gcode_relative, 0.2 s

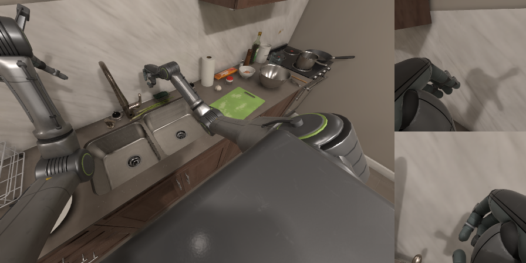R 897 -226 1148, 41 33 -85, 91 -7 41, 5, tips 20 39 128, 22 72 129, 7 52 88, -12 48 79, -26 47 71. L 796 140 1373, 55 -17 -81, -56 -80 -21, 114, tips 18 13 147, 25 -124 148, 5 -124 149, -15 -125 145, -33 -123 122. Camera 120 -45 1612, 49 -36 -79, -59 -81 0

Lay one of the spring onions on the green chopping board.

T1 G91 G1 X17.0 Y11.7 Z-18.0 A-1.7 B1.3 C1.2 S5.4
T2 G91 G1 X0.2 Y0.5 Z-0.1
